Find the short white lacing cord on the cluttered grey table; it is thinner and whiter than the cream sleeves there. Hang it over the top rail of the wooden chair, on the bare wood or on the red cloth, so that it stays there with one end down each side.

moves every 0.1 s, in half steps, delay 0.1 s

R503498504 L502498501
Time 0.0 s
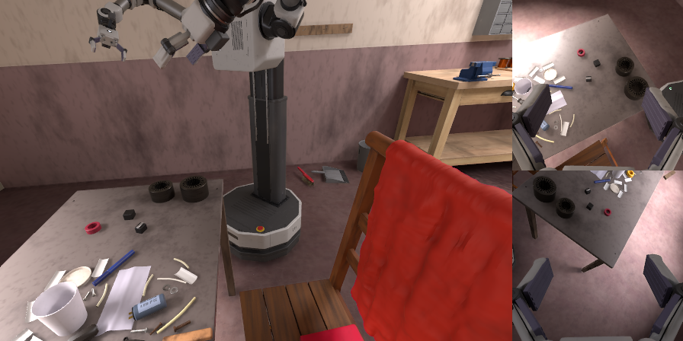C529 R348508529523563426427461444096e361441637 L456509394426561527537504593096e529436440

L501500498
L500502496500498500500
L493510483499496497500
L484520468498492495485
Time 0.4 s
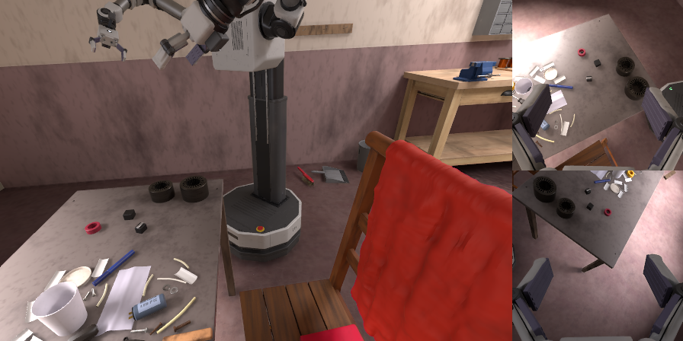C529 R348508529523563426427461444096e361441636 L455509393426561527537503593096e529437439

L474532448496484489500
L467542433494476484471
L466548428493472481500
L466550428494470480478
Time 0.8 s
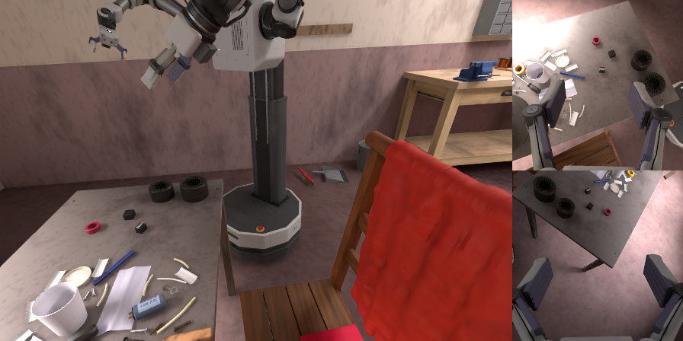C529 R348508529523563426427461444096e361441636 L449517382429569517526503597064e520442437

L469550430494468480500
L470554433492468480477
L471562435492470480500
L472570438493470481485
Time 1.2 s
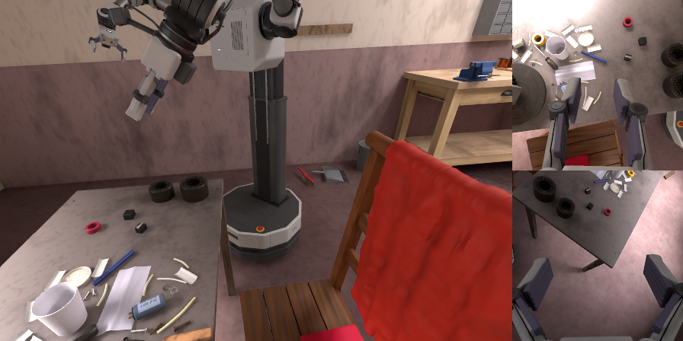C529 R348508529523563426427461444096e361441636 L442528367438579500505504600031e507453434

L477574447494472484500
L483572461493478486500
L492558476495486491500
L500540491
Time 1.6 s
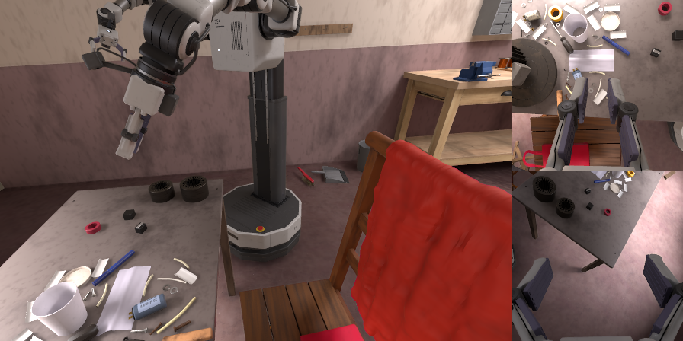C529 R348509529523563426427461444096e361441636 L437543357449585488490507599022e496472433

L503522499
hold
hold
hold
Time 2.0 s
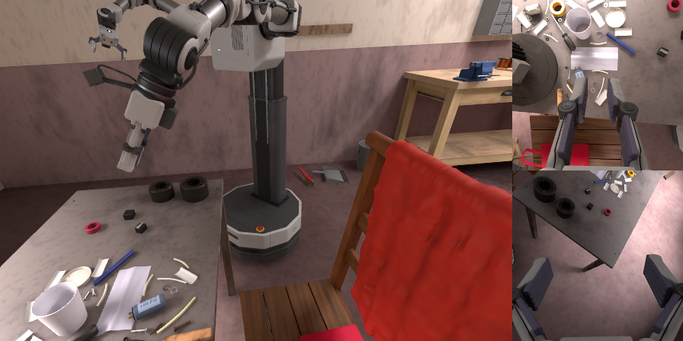C529 R348508529523563426427461444096e361441637 L437548356450585487488508599022e495479433

hold
L505498504
hold
R505502504 L505502504
R505510504e498510495 L505510504e497524501
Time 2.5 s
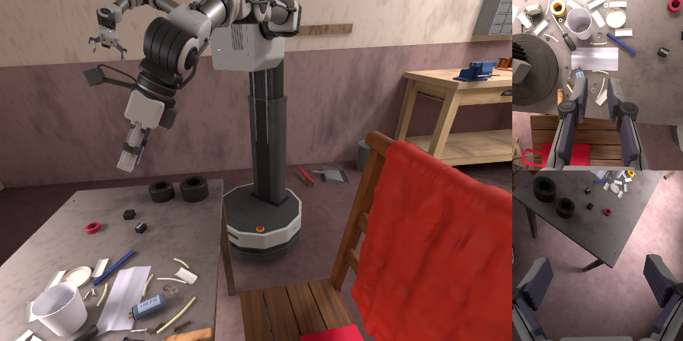C529 R348509529523563426427461444096e361441636 L437548356450585487488508599022e495479433

R503520504e500520496 L503520504e497534501
R503528504e500530496 L503530504e497542501
R503534504e500534496 L503536504e497548501
R505542504e498540495 L503542504e497556501
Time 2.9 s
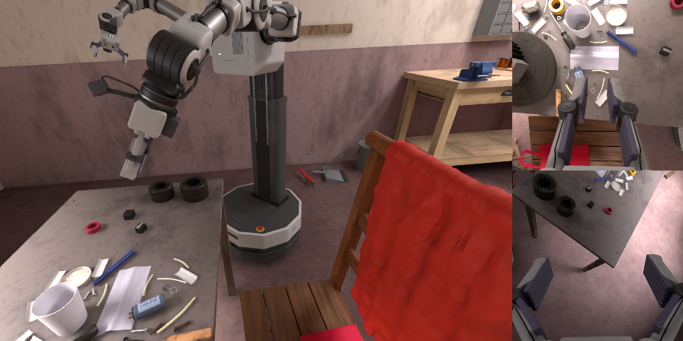C529 R348514529523563426427461444096e361445636 L437553356450585487488508599022e495483433

R505550504e496544494 L505550504e497562501
R503552504e495544491 L503554504e497566501
R503550504e497544492 L503550504e497564501
R503548504e499544493 L503546504e497560501
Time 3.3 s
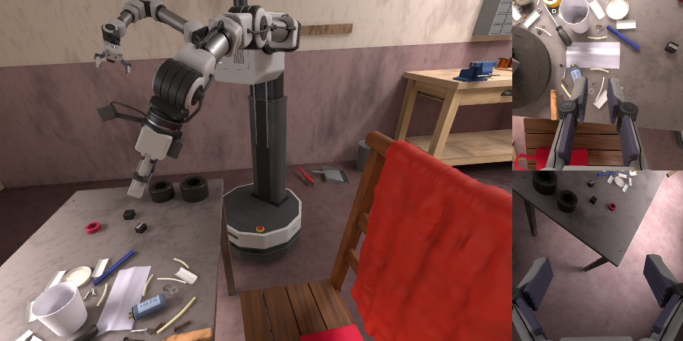C529 R348525529523563426427461444096e361455636 L437564356450585487488508599022e495493433

R504544506e498544495 L505542504e497556501
R504538506e500538496 L505538504e497552501
R505536504e501534494 L503534504e497550501
R503540504e500536491 L503540504e497554501
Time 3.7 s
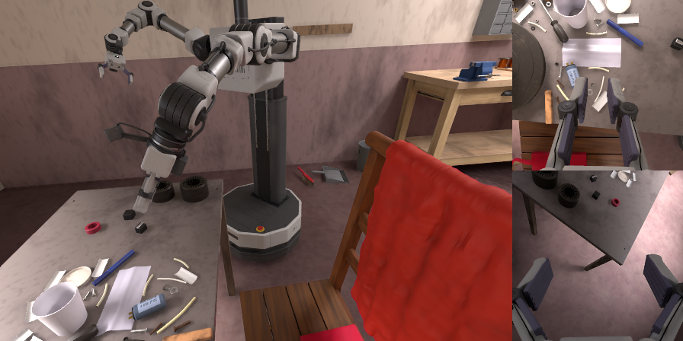C529 R348534529523563426427461444096e361465637 L437573356450585487488508599022e495503433

R503540504e499538493 L503540504e497554501
R503538504e501538494 L503540504e497554501
R503540504e499540493 L503540504e497554501
R505544504e499542493 L505544504e497558501
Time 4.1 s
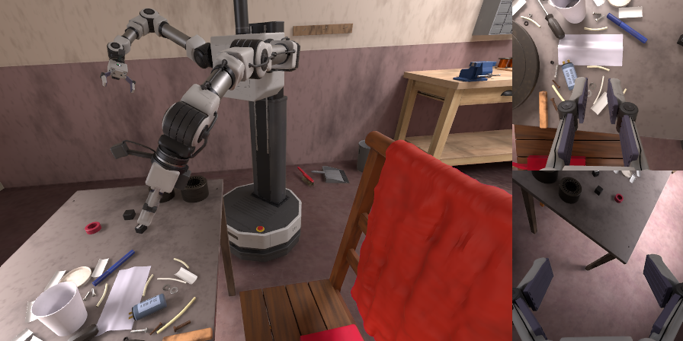C529 R348543529523563426427461444096e361473636 L437582356450585487488508599022e495511433

R503542504e499540493 L504542502e497556501
R503540504e501538494 L504540502e497554501
R503540504e499540493 L503542504e497554501
R505544504e498542495 L503544504e497556501
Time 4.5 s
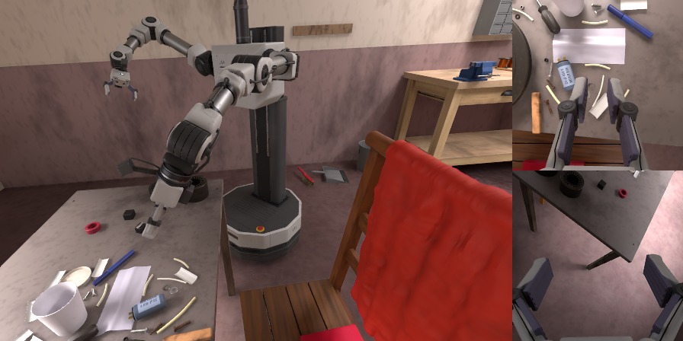C529 R348552529523563426427461444096e361482636 L437591356450585487488508599022e495521433

R503542504e498540495 L503542504e497554501
R503540504e499538493 L503540504e497552501
R503538504e501538494 L503538504e497550501
R503540504e500540496 L503542504e497552501
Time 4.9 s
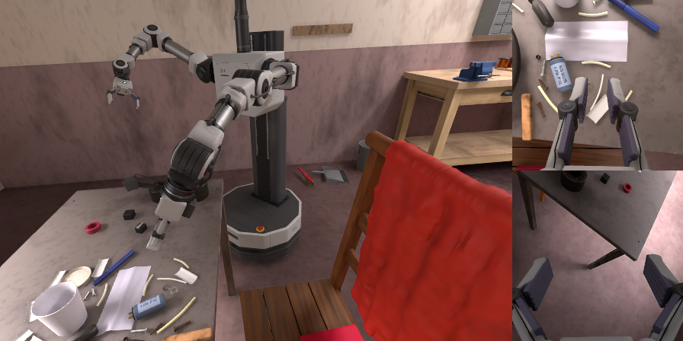C529 R348561529523563426427461444096e361491636 L437600356450585487488508599022e495530433

R503542504e500542496 L503542504e497554501
R503542504e500542496 L503542504e497554501
R503544504e498542495 L503542504e497556501
R503544504e498542495 L503544504e497556501
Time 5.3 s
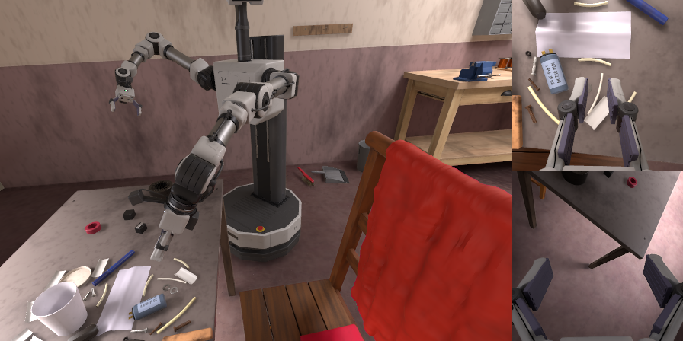C529 R348570529523563426427461444096e361500636 L437609356450585487488508599022e495539433

R503542504e498540495 L504542502e497554501
R503538504e500538496 L504540502e498552499
R503536504e500536496 L503536504e498548499
R503530504e503534495 L503530504e497542501
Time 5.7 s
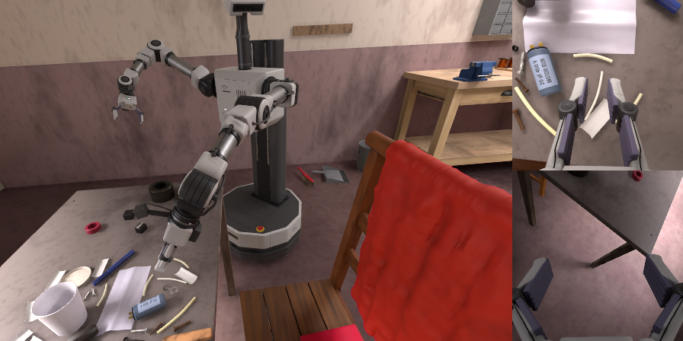C529 R348579529523563426427461444096e361509636 L437618356450585487488508599022e495548433

R503522504e504528497 L503522504e499534502
R503512504e502516496 L503512504
L503504504
hold
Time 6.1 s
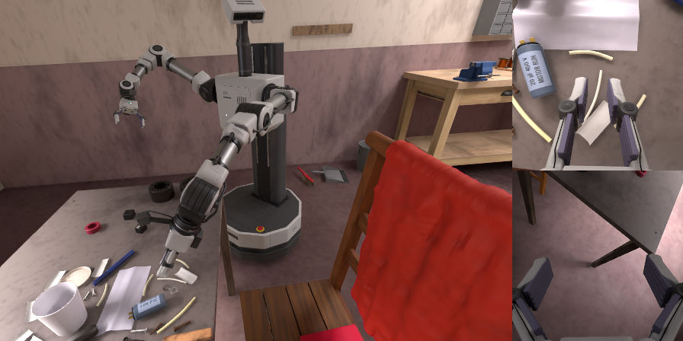C529 R348583529523563426427461444096e361516637 L437622356450585487488508599022e495554433

hold
hold
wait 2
L504502502500500500489
L504506502
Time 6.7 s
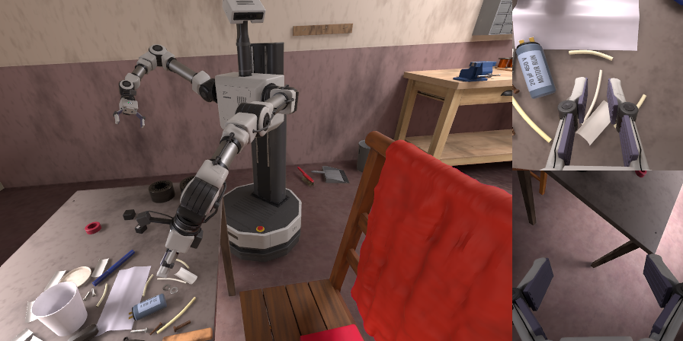C529 R348583529523563426427461444096e361516637 L437622356450585487488508599022e495554433

L504510500
L504510500
L504510500498502499500
L505510503
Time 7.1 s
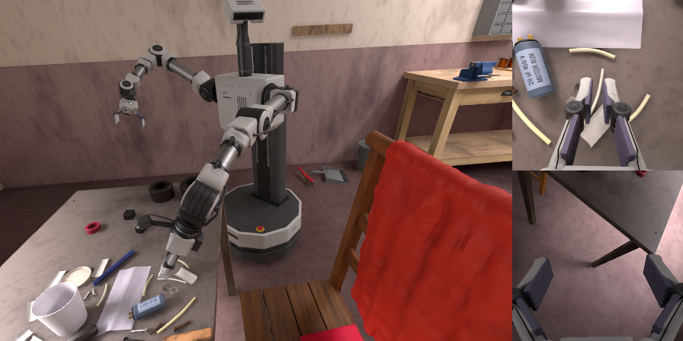C529 R348583529523563426427461444096e361516637 L438625355450586487488508599011e495557433

L504508502
L503508504499500502500
L503510504
L503510504
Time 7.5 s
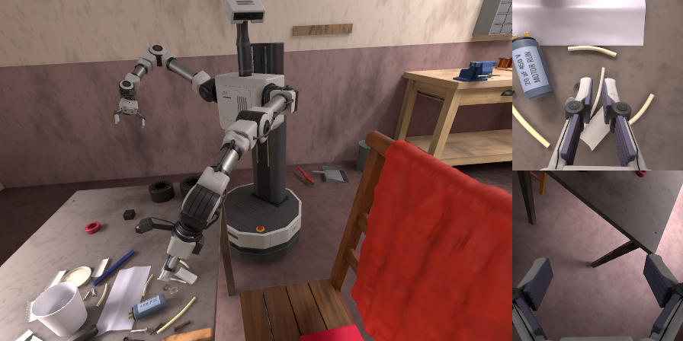C529 R348583529523563426427461444096e361516637 L438627355450585487489509599011e495559433

L503510504
L503508504
L503508504
L503508504
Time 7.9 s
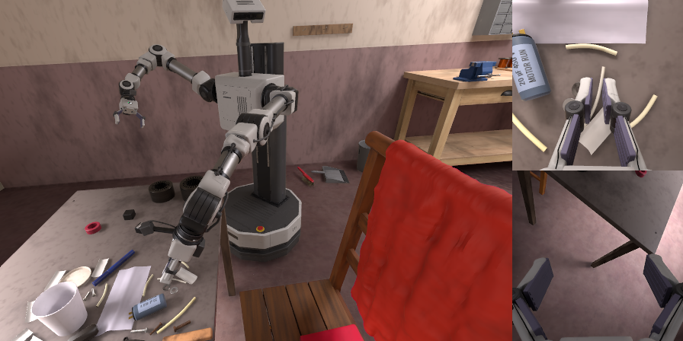C529 R348583529523563426427461444096e361516637 L438629355450585486489509599011e495561433

L503498504
hold
L503498504
hold
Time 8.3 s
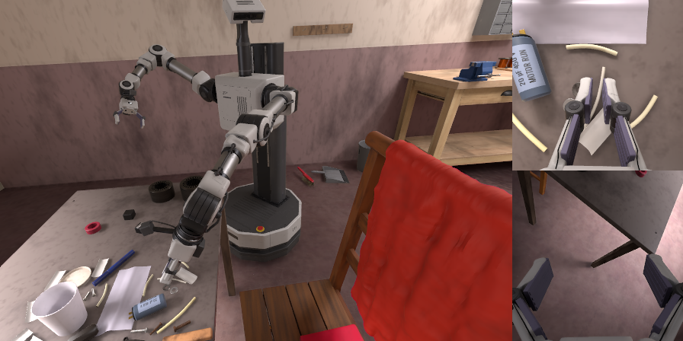C529 R348583529523563426427461444096e361516636 L438629355450585487489509599011e495562433

hold
hold
L504500502500500500503
L504500502500500500496
L504502502
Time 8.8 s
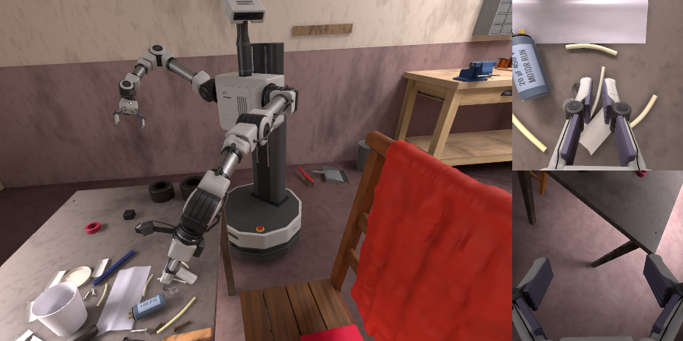C529 R348583529523563426427461444096e361516636 L438629355450585486489509599011e495562433

L502502501
hold
hold
hold
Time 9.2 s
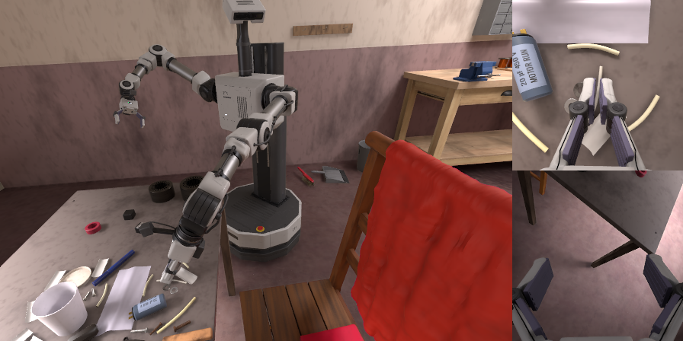C529 R348583529523563426427461444096e361516636 L438629354450585487489509599004e495566433

L503500504500500500495
hold
hold
hold
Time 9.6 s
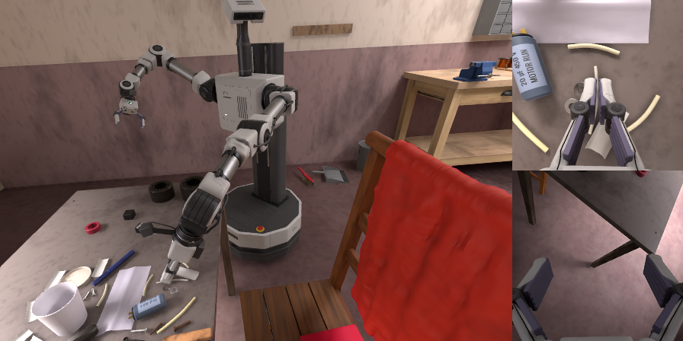C529 R348583529523563426427461444096e361516636 L438629354450586487489509599002e495567433

hold
hold
L504492506
L506484505
L513464506
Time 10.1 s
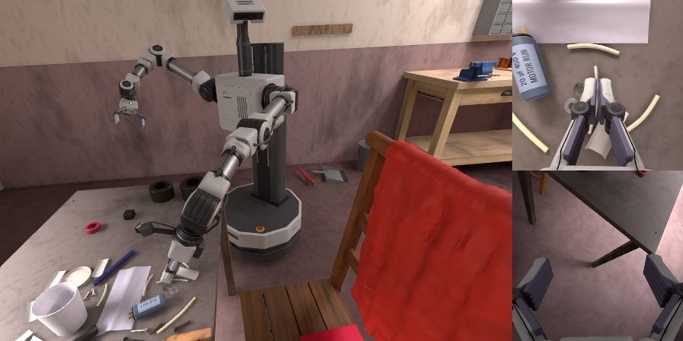C529 R348583529523563426427461444096e361516636 L438629354450585487489509599002e495566433

L523446509498498499500
L541428511494496495500
L558420512487492489500
L573420510483490485500
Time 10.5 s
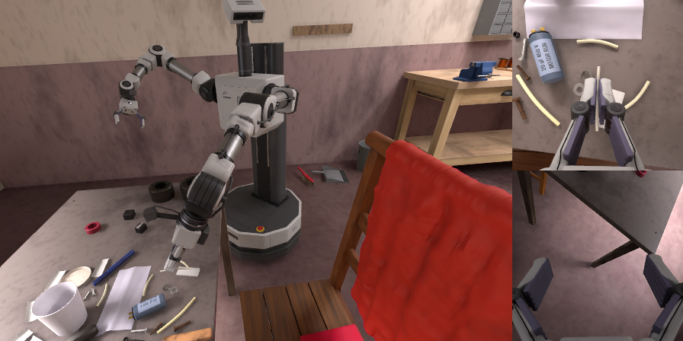C529 R348583529523563426427461444096e361516637 L444617355452586483487513598002e498546433

L582424510482490482500
L591428510482488482500
L593432509484488481500
L595436510487488481500
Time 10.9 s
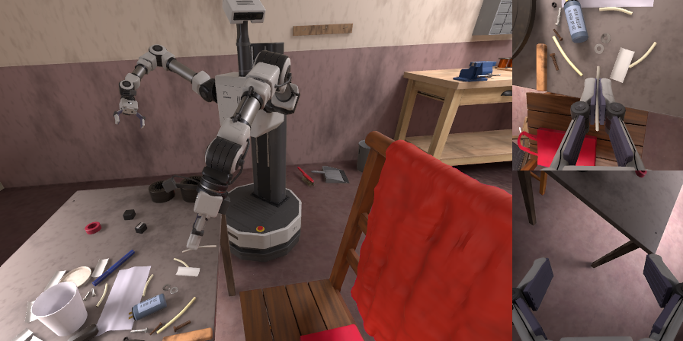C529 R348583529523563426427461444096e361516637 L460602358463587468482527594002e511520437

L598440509491488478500
L600442508493488477500
L601444506497490479500
L603446507503492479500
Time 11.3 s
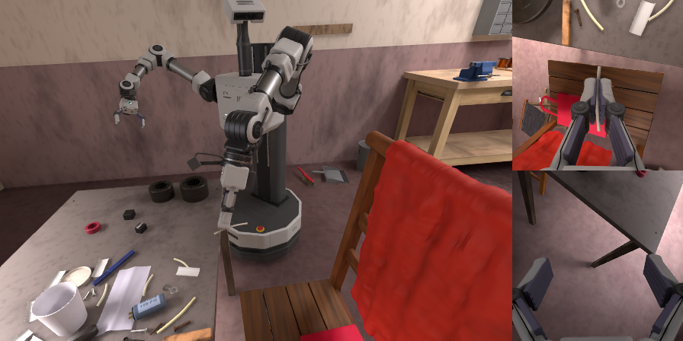C529 R348583529523563426427461444096e361516636 L480589360477589460480536591002e526507442

L607446509508492479500
L607448509512492479500
L606452511515492478500
L608454511520494481500
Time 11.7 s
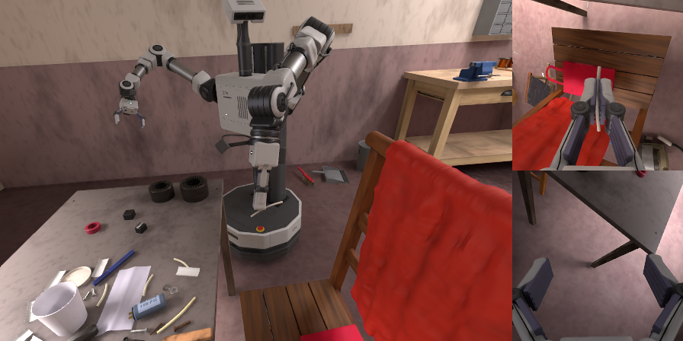C529 R348583529523563426427461444096e361516636 L500579361490593464480534592002e540502446

L609456512524496483500
L610458515527496484500
L609460514527496484500
L608464516529498485500
